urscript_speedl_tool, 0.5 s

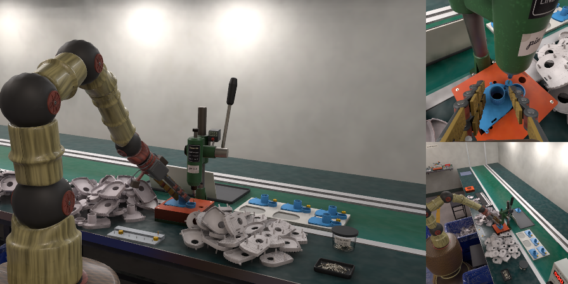R -95 513 1616, 59 71 39, 56 -1 -83, 44. Base. Camera 596, 1 20 98, 100 -3 0

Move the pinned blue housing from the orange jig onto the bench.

speedl(in_tool([0.001, 0.000, 0.001, 0.00, 0.00, 0.01]), a=5)
rq_move(224)
set_base([0.000, 0.000, 0.000])
